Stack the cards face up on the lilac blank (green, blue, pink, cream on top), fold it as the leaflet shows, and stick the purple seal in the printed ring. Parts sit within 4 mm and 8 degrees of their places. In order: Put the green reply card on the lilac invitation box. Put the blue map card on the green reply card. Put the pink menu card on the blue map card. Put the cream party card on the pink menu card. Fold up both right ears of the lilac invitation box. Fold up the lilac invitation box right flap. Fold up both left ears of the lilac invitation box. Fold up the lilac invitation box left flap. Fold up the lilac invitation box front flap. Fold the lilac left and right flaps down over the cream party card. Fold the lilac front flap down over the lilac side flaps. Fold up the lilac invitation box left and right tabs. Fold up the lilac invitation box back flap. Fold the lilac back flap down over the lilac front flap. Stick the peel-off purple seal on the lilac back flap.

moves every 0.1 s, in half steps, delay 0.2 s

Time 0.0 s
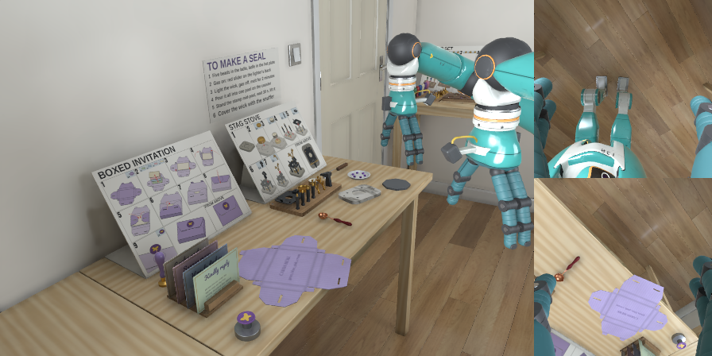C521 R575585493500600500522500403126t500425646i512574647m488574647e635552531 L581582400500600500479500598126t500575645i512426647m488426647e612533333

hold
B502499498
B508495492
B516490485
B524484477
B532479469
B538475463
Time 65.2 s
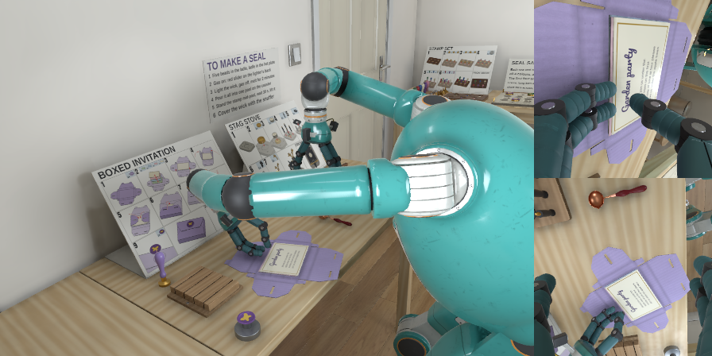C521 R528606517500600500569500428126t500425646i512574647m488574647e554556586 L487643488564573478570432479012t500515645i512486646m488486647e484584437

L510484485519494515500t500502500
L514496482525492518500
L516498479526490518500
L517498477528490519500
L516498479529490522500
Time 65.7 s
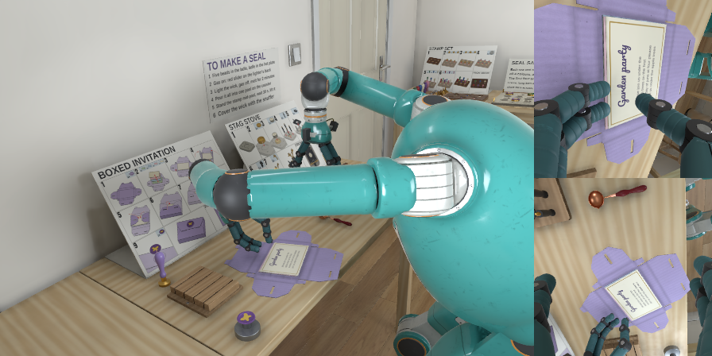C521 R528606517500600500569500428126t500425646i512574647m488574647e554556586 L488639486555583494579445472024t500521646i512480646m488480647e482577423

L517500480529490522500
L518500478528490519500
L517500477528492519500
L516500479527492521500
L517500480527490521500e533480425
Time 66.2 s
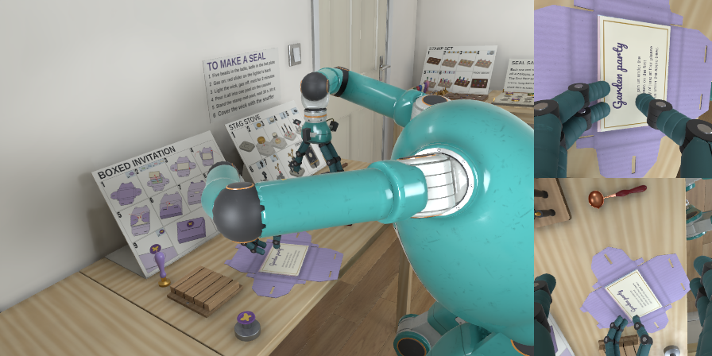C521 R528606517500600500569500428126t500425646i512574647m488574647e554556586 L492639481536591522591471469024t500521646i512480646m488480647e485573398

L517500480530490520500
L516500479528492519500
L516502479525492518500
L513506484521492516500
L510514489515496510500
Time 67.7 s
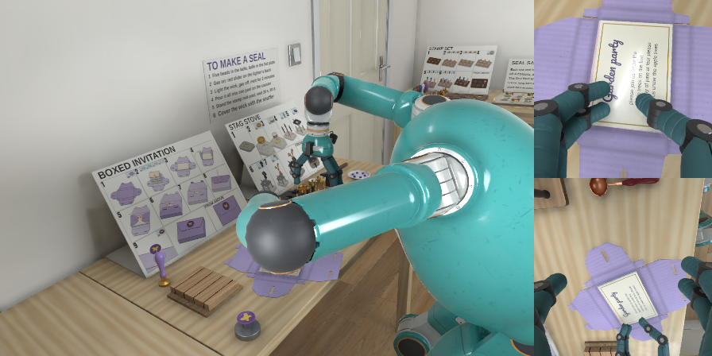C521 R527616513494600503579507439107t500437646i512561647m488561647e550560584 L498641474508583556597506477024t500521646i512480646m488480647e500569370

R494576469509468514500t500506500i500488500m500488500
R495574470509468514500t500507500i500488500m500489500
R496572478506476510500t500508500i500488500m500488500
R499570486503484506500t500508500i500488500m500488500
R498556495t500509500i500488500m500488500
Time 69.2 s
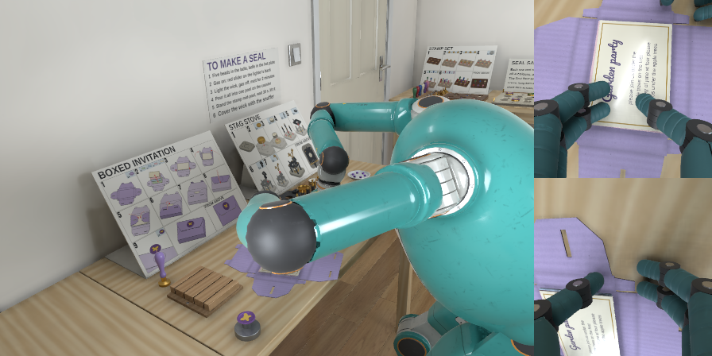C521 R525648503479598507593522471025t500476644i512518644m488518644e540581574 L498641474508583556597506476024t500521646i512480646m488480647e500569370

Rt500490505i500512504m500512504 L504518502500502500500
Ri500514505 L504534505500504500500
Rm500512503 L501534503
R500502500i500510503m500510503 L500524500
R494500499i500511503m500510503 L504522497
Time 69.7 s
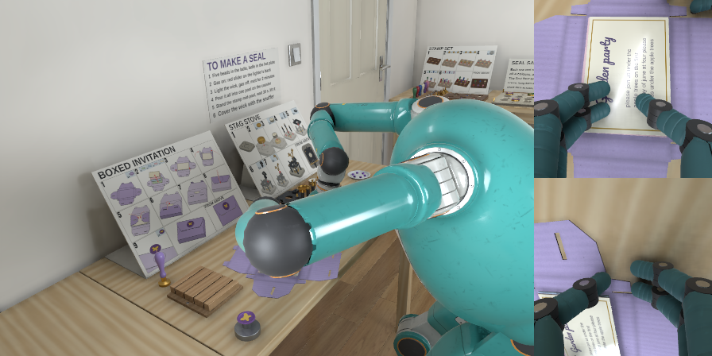C521 R524649504478597507593523471021t500478645i512516644m488516644e540582574 L498646474509583556597506475024t500521646i512480646m488480647e499571371

R487496500i500511503m500510503 L505526496
R483498502i500510503m500509503 L505526496m500497502
R482500504m500507502 L506526494496500495500m500497503
R485504503m500504501 Lm500497504
R487506502m500501500 Lt500501500m500497504
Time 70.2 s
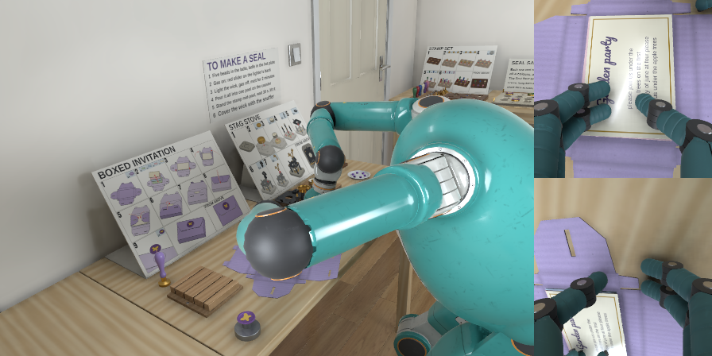C521 R522647504479597507593522471033t500476645i512526647m488526647e540581574 L498646475507582557596509475023t500520645i512480646m488481644e499572372

Ri500500501m500499500 Lt500502500
R492504503i500498500m500498500 Lm500497505
Ri500497500m500497500 Lm500496505
R495502502i500496500m500496499 Lt500498500i500502500m500497503
R497496501i500496500m500496499 Lt500494499i500504499m500499501
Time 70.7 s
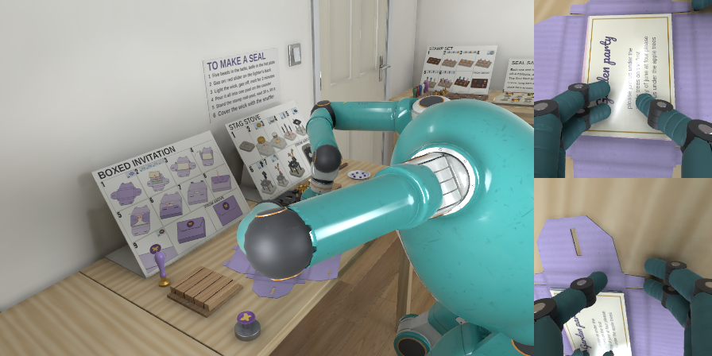C521 R520647504479598507593522471034t500476645i512528647m488527648e540580574 L498646475507582557596510474024t500521645i512480646m488481645e499572372

R499490502 Lt500494499i500504499m500500501
R495486502i500498499e500480504 Lt500502500i500499500m500499502
R490484502e500480504 Lt500504501i500497501m500500503
R486486504
R484490505 Lt500503501
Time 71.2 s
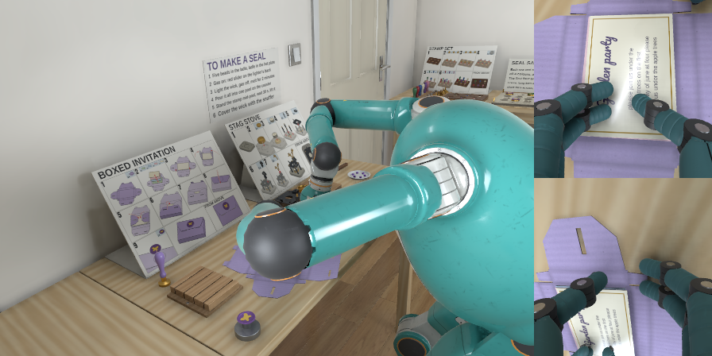C521 R520645504478597507593523471030t500476645i512523647m488523647e540578574 L498647475507582557596510474019t500518645i512482646m488482643e499573372

R482494504 Lt500504501m500499504
R484498505 Lm500498504
R487498502 Lt500504501m500498505
R493498501 Lm500497505
R504490497 Lm500496506
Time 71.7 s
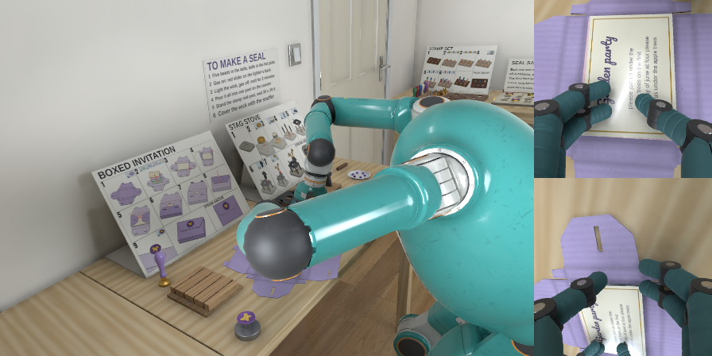C521 R516643506479597507593522471030t500476645i512523646m488523647e541576575 L498646475507582557596510474023t500521645i512480647m488482644e499573372

R515486497 Lm500495505
R529494493 Lt500499500m500494505
R536506487
R531522489 Lt500498500m500493505
R517532493
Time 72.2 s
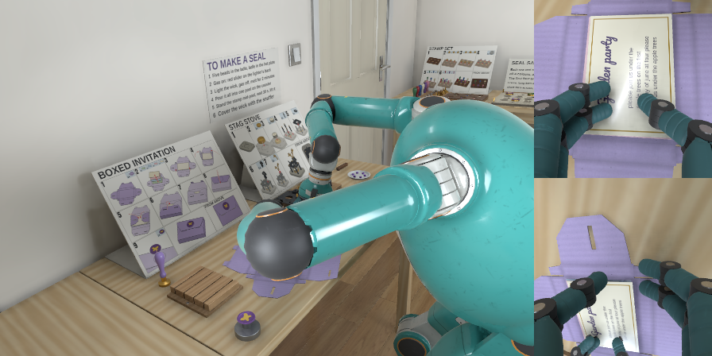C521 R520641504478597507593523471030t500476645i512523646m488523647e540575574 L498646475506582557596510474024t500523646i512480647m488482646e499572371

R503530499 Lm500492505
R492520503
R486506504 Lm500491504
R481494506
R476492508 Lm500490504
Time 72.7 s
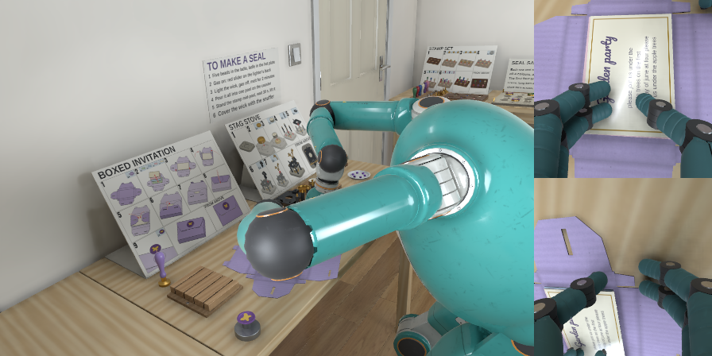C521 R523647504479597507593523471030t500476645i512523646m488523647e540580573 L498646475506582557596510474023t500521646i512480647m488482646e499572371

R473498508
R470502509
R470504509 Lm500490505
R473506508
R476508508
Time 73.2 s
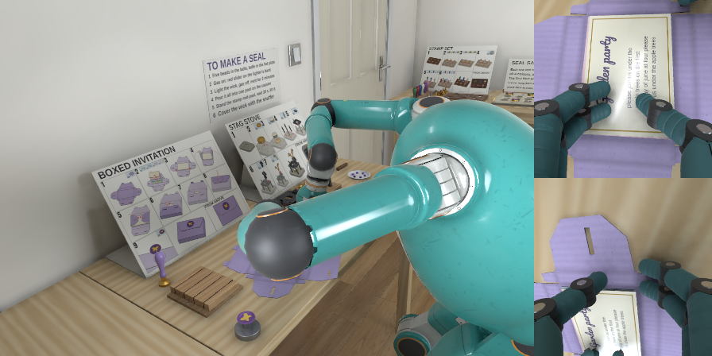C521 R517646505479597507593522471030t500476645i512523646m488523647e540578574 L498646475506582557596510474023t500521646i512480647m488481646e499572371

R484506505 Lm500489505
hold
R497486501
R497470501 Lm500488505
R492468503497500496500
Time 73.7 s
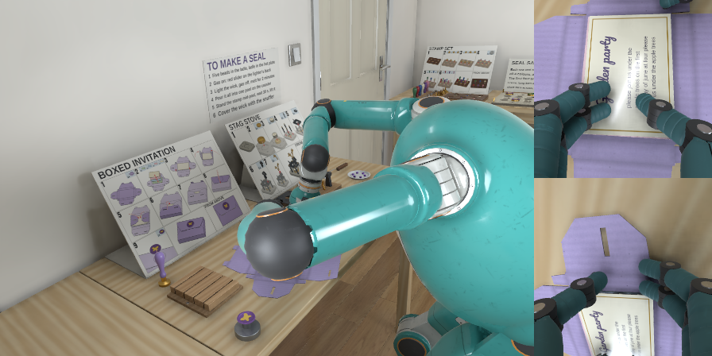C521 R513647507479597507593522471030t500476645i512523646m488523647e541579575 L498646475506582557596510474023t500521646i512480647m488481646e499572371

R485478503496500491500
R473490504495500484500
R463496505494500477500 Lm500488505
R456500506493500471500
R453502507489500469500 Lm500487505
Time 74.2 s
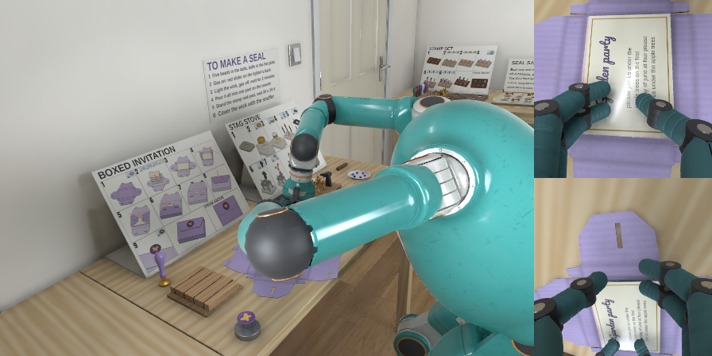C521 R509640507488599504595513471030t500476645i512523646m488523647e541576575 L498646475507582557596510474024t500521646i512480647m488481646e499572371

R452504509489500469500
R452502509491500470500
R455502508490500472500e478506461
R462504507491500475500 Lm500487505
R470506505494500481500
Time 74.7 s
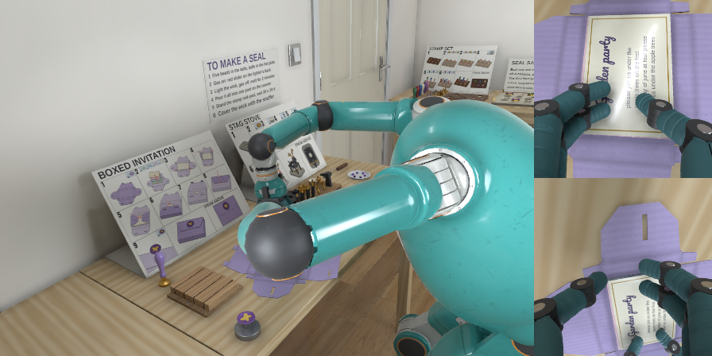C521 R498640509517598495594482471030t500476645i512523646m488523647e537579569 L498646475507582557596510474024t500521646i512480647m488480646e499572371

R480514503497500489500
R489524503498500495500 Lm500486505
R495534502
R497530501
R497520501
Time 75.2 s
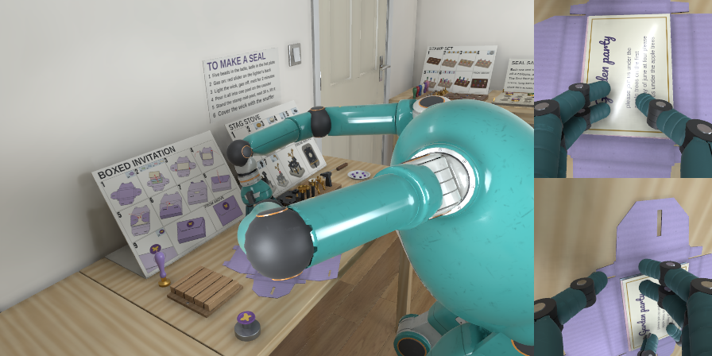C521 R493644510530595490591469472030t500476645i512523646m488523647e534582562 L498646475507582557596510474024t500521646i512480647m488480646e499572371

hold
hold
hold
R498500499t500499500 L500516500m500486505
R498494499 L500506500
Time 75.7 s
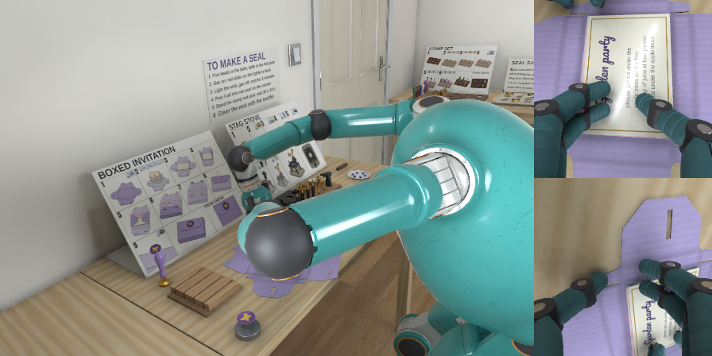C521 R493647510529595491591469472029t500477645i512523646m488523647e534584561 L498646475507582557596510474024t500521646i512480647m488480646e499572371

R492494498500494500500 L496506503
R487498495500490500500 L492508503
L492508503
R496502498500498500500 Lm500490502
Lm500491502
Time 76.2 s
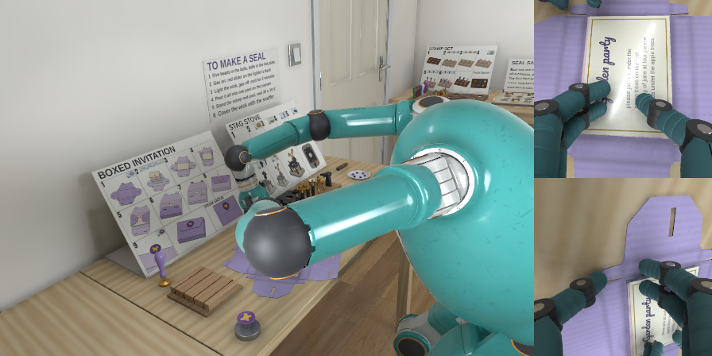C521 R492646509530595492592469476030t500476645i512523646m488523647e533584559 L498645475508583556596508474026t500521646i512480647m488476649e499572372

R497504501
R497508501 L501510498m500494501
R498512499 L504512497m500495501
R500510500 L503520495m500497501
L505530491m500499500
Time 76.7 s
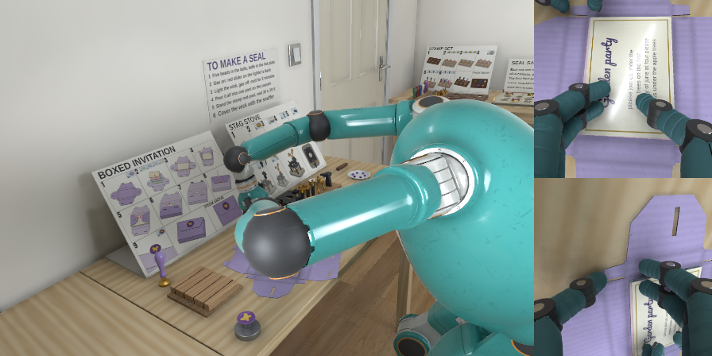C521 R491647509530595492592469476030t500476645i512523646m488523647e533584559 L498645475508583556596508474028t500521646i512480647m488473649e498572372

Rt500499501 L505532491m500501500
Rt500499501 Lm500503500
Lm500506500
Rt500498501 Lm500507501
Lm500508501
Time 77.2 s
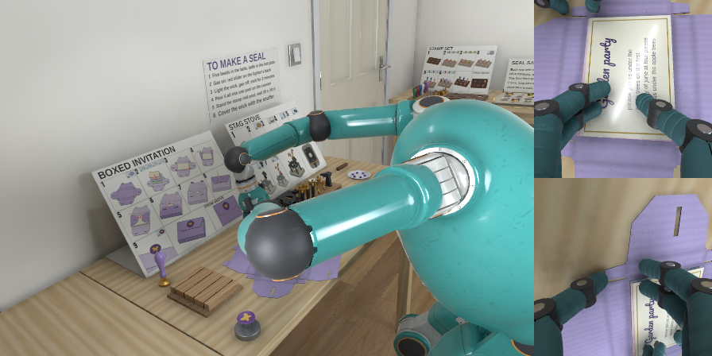C521 R491647509529595492592470476029t500477645i512523646m488523647e533584559 L498646475506582557596511474028t500521646i512480647m488472647e499573371

R505504498 L504528493m500509500
R511504497 L503528495m500510500
R514504496t500498501 L505528496m500511500
R514504496 Lm500512500
R511504497t500498501 Lm500512500
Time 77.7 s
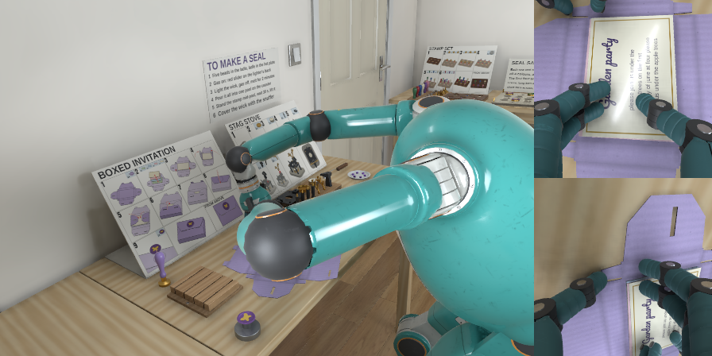C521 R492647508529595492592470476030t500476645i512523646m488523647e533584559 L498646475506582557596511474027t500521646i512480647m488474647e499573372

R511506497 Lm500513500
R508506497 Lm500514499
R505506498t500502500 L508528493
Rt500503500 Lm500514499
R503504499 Lm500515498
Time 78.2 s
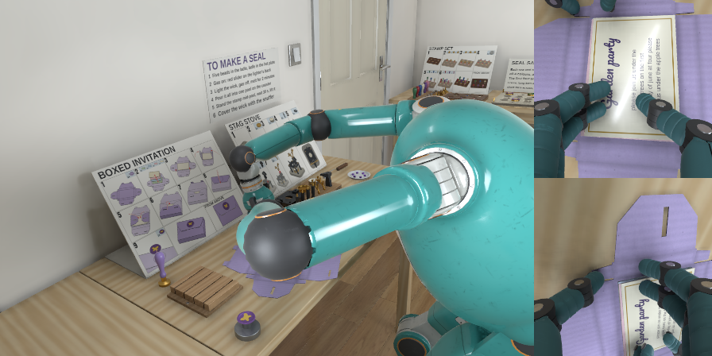C521 R494646508529596492592470476033t500473646i512523646m488523647e534584561 L497646475506582557596511474026t500521646i512480647m488476647e499573372

R503498499t500504500 Lm500515498
R503492499t500504499 Lm500516498
R505488498t500505499 Lm500515498
R510486498 Lm500515498
R513488498t500504499e503486508 Lm500513498
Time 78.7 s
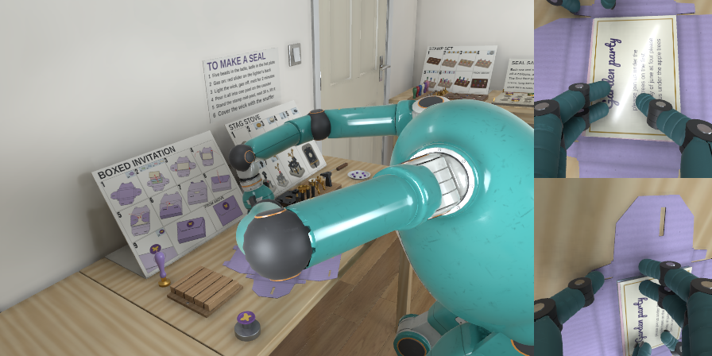C521 R495645508529595492592470476031t500474646i512523646m488523647e534583561 L497646475506582557596511474024t500521646i512480647m488480647e499573372

R514492496
R516496495t500504498 Lm500510499
R514496496t500500499 Lm500504501
R508498497t500498500 Lm500503501
R503498499 Lm500501502
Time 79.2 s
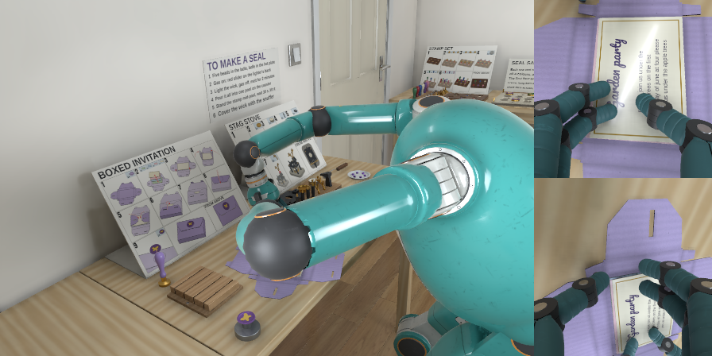C521 R499643507530595492592469476027t500479645i512523646m488523647e534581563 L497646475507582557596510474020t500521646i512480647m488487644e499573372

R495492502 Lm500499502
R484486505 Lm500498503
R469492508 Lt500501499m500497503
R459506510 Lm500496504
R466522509 Lm500495504
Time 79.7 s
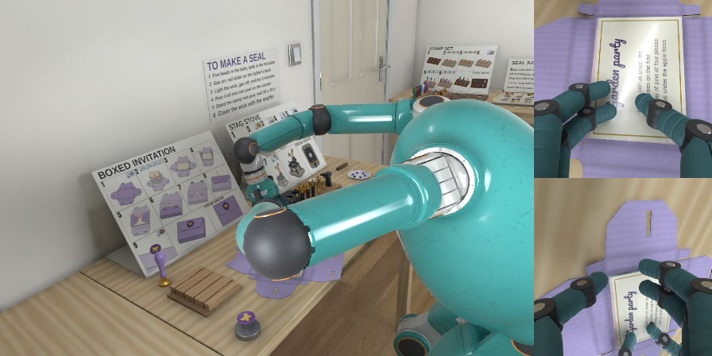C521 R497640507530595492592469476029t500477645i512523646m488523647e534580563 L498646475507582557596510474020t500521646i512480647m488486644e499573372

R479532505 Lm500494504
R493532501 Lt500500501m500493505
R503520499 Lm500492505
R511506497 Lm500491505
R514496496 Lm500490505
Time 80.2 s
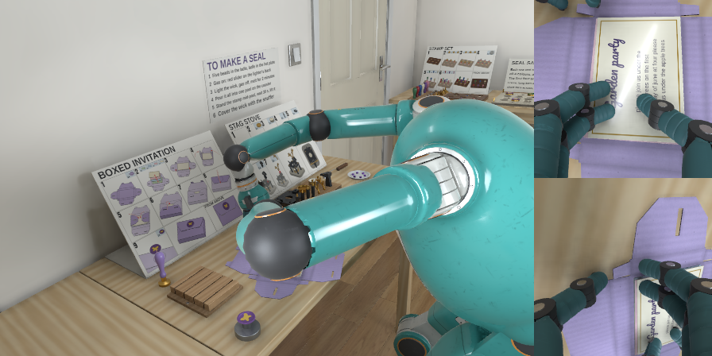C521 R492646509530595492592469476029t500477645i512523646m488523647e533583558 L498646475507582557596510474022t500522645i512480647m488485645e499573372

R519494494 Lm500489505
R523498494 Lm500488506
R524502492e506494514 Lm500487506
R524504492 Lm500487506
R523506494 Lm500486506
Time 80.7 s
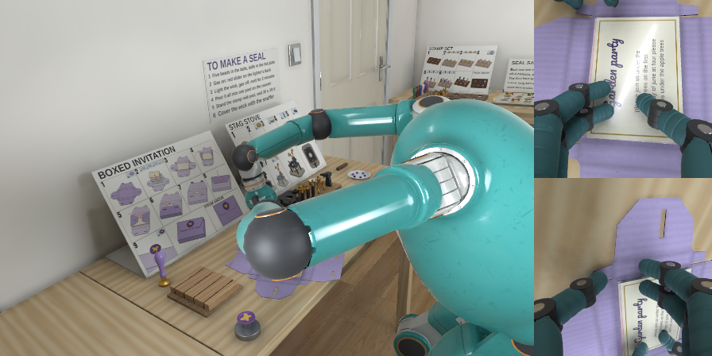C521 R497645507529595492592470476030t500476645i512523646m488523647e534584562 L498646475507582557596509474023t500521646i512480647m488484645e499573372

R521508495 Lm500485506
R511506497 Lm500484506
hold
R498488499 Lm500483506
R498472499
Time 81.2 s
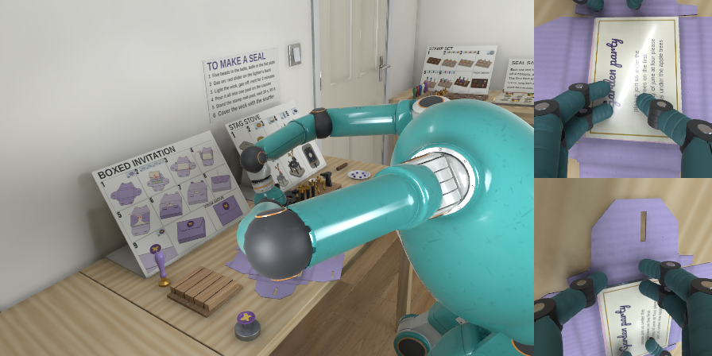C521 R502647506529595492592470476030t500476645i512523646m488523647e535584565 L498646475507582556596509474023t500522646i512480647m488483645e499573372

R501470494501500503500 Lm500482507
R505478487503500508500 Lm500481507
R510488473505500516500
R515496463506500523500 Lm500480506
R520502454508500527500
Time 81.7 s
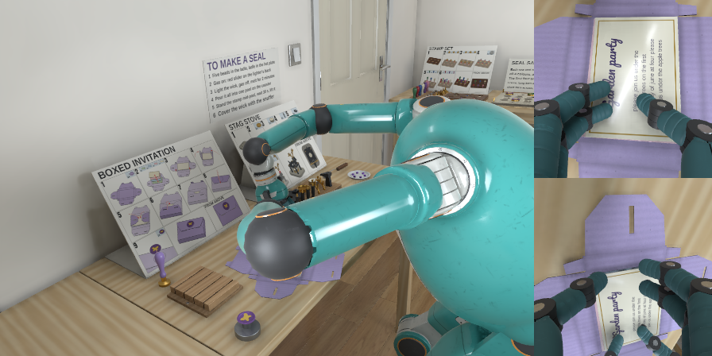C521 R504640503523597494594476476030t500476645i512523646m488523647e535580565 L499646475507582556596509474023t500522646i512480647m488482646e499573372

R522502450509500530500e490478481 Lm500479506
R523500449508500531500e488476476
R524500447506500531500e486480470 Lm500478506
R521502452506500528500
R517504459507500526500 Lm500477506
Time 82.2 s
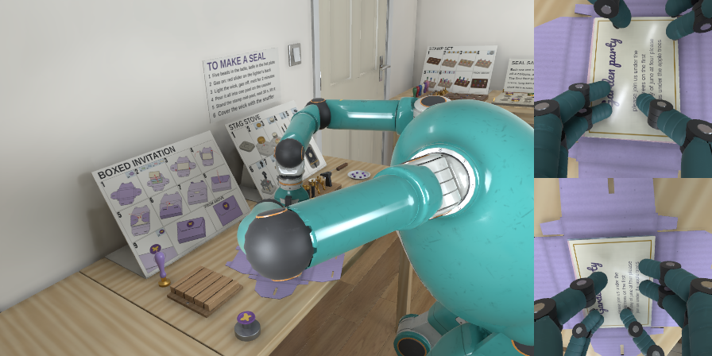C521 R510640489494600502597506475030t500476645i512523646m488523647e533574560 L499646475507582556596509474024t500522646i512480647m488482646e499573372

R511512470506500519500
R508522481503500511500 Lm500477506
R500528491 Lm500476506
R496528498
R495518502
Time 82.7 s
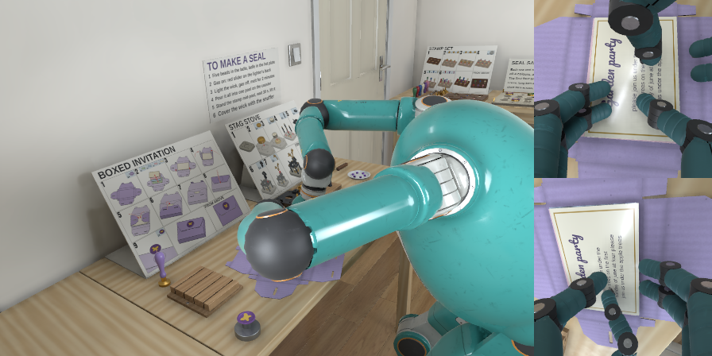C521 R513643482478597506594523476030t500476645i512523646m488523647e530574553 L499646475507582556596509474024t500522646i512480647m488482646e499573372

Lm500475506
hold
R497502501500500500500
Lm500475506
R502502496500502500500 L499522497m500474506
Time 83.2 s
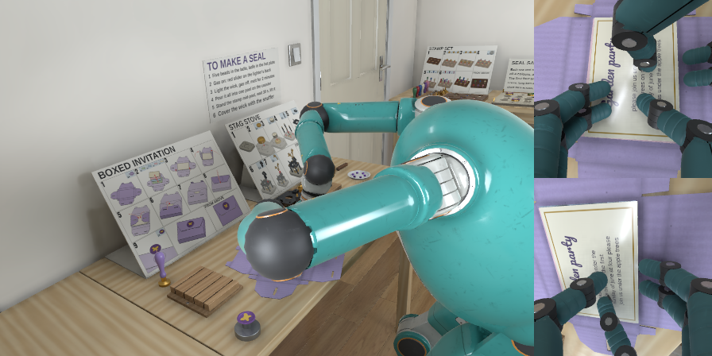C521 R512646482478597506594522476030t500476645i512523646m488523647e530576552 L499646475507582556596509474024t500522646i512480647m488481646e499573372

R506502494500504500500 L501514498
R502504496 L498504499m500475505
R496508500 L496494500e498488504
R495506502 Lm500482502
L499496502m500501500
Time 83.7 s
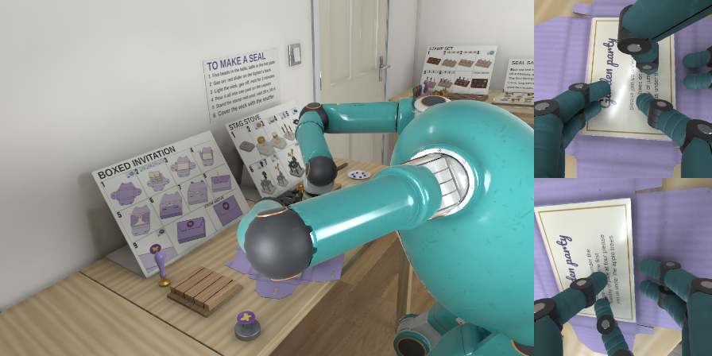C521 R513647481478597506594523474030t500476645i512523646m488523647e530577551 L499645474508583555596508475032t500522646i512480647m488466651e499572371

Lm500516498
Lm500520497
Lm500514497
Lt500498500i500501500m500512496
R497502501 Lt500495498i500504499m500511496
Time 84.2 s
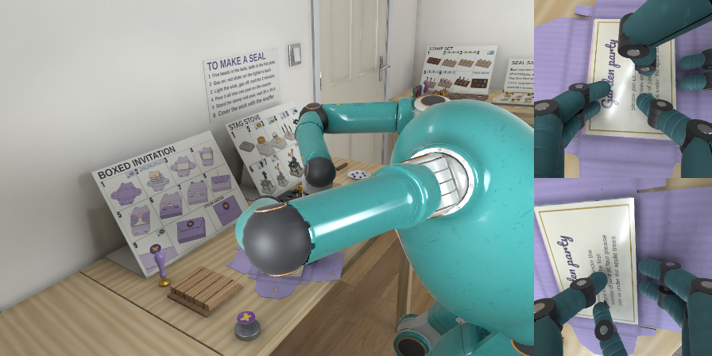C521 R513647482478597506594523474030t500476645i512523646m488523647e530577551 L499644474509583555596507474028t500522646i512480647m488474649e499571372

R495502502 Lt500499500i500501500m500505498
R495502502 Lt500499500i500501500
R496500500 Lt500503500i500498500m500497500
R497500501 Lt500502500
R500500500
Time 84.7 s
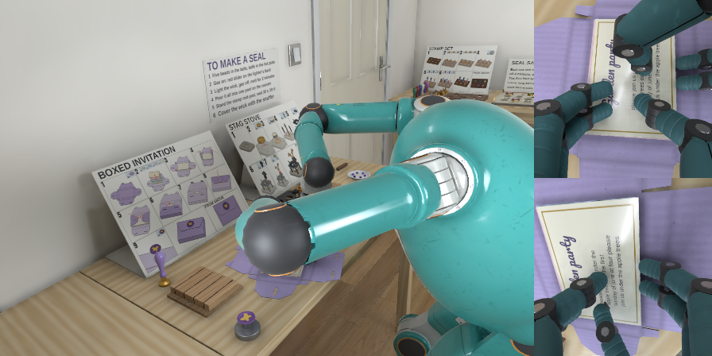C521 R512647482478597506594523474030t500476645i512523646m488523647e530577552 L499644474509583555596507474020t500519645i512482646m488482646e499571372

R505498498
R510494498
R513488498
R513484500
R517488518 L503498495500496500500
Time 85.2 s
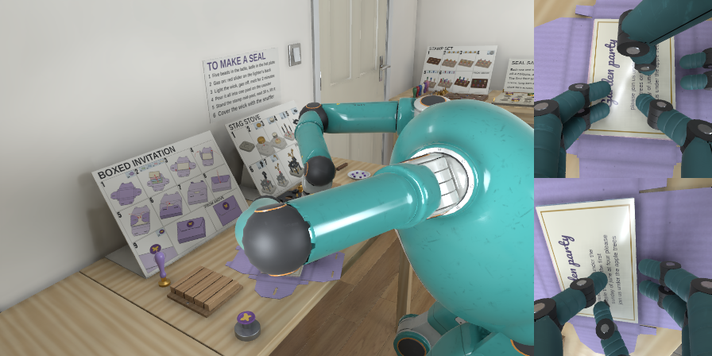C521 R513646482478597506594523474030t500476645i512523646m488523647e530576552 L499644474509583555596507474024t500521645i512480646m488480646e499571372

R523494542503500499500 L506496489502494501500
R533496562504500497500 L505496491502496501500
R538496574504500497500
R536496573504500497500
R532500560
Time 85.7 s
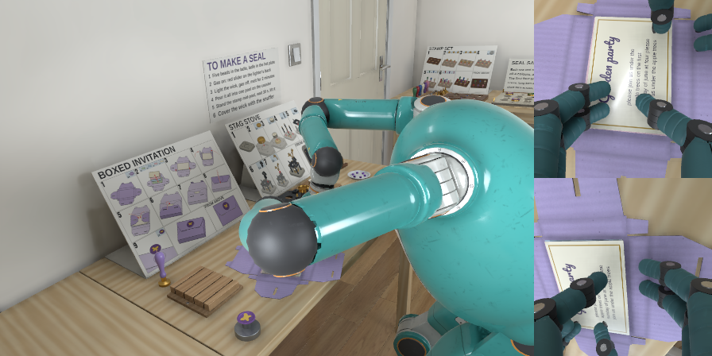C521 R519643492479597508594522474030t500476645i512523646m488523647e532574559 L499644473507582556597507478024t500521645i512480646m488480646e500570370

R519516533503500499500
R505530512
R500528500
R498518499
hold
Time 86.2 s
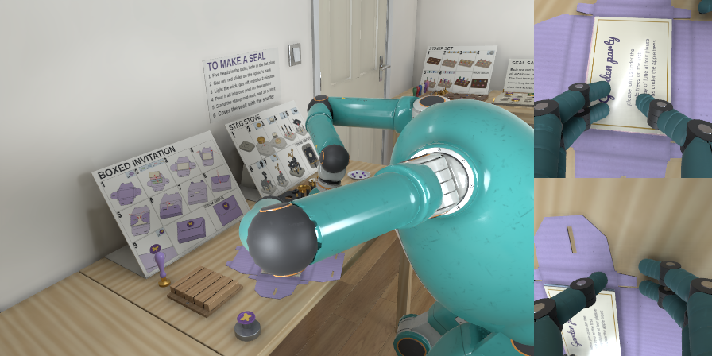C521 R525647502479597509594522475030t500476645i512523646m488523647e538575570 L499644473507582556597507477024t500521645i512480646m488480646e500570370

Rm500501501
Rm500502501
Ri500501501
hold
L500508500
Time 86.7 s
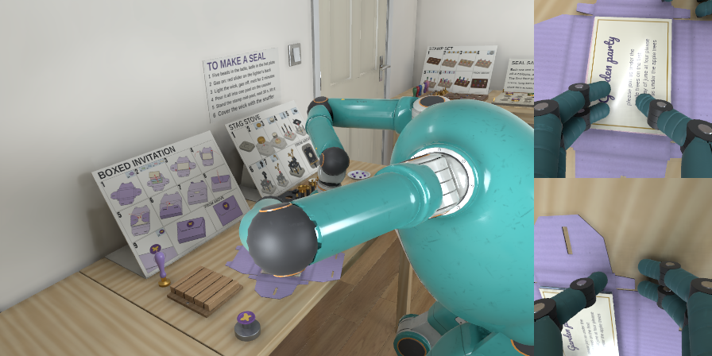C521 R525648502480598509594522475029t500476645i512522646m488522646e538576570 L499644473507582556597507477024t500521645i512480646m488480646e500570370

Ri500502501m500503502 L497518501498500499500
L499522502
L500518500
R493504501 L505522496
R486502504m500504501 L506526497m500499502
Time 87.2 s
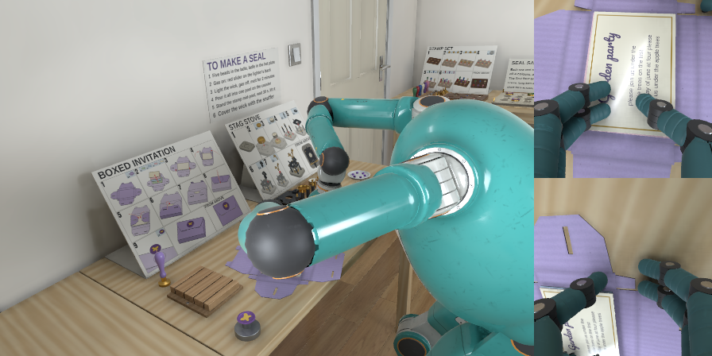C521 R525648502480597509594522475029t500476645i512523647m488522646e538576570 L499646473507583556597507477024t500521645i512480646m488481645e500571371

R482502504 L507526495m500499503
R484504505m500502501 Lm500496503
R486504504i500499499 Lt500497499i500503499m500499502
R489504503m500500501 L505526496t500494498i500505498m500501501
R490504502 Li500504499
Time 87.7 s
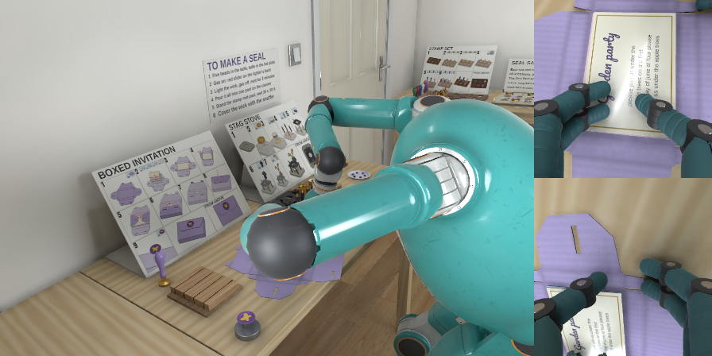C521 R522647503480598509594522475031t500476645i512524647m488525647e538576571 L500647473505582557597510477023t500520645i512481646m488479644e500572370

hold
R495502502m500498500
Lt500506502i500496501m500503502
R495504502m500497500
Rm500496500 Li500496501m500504503
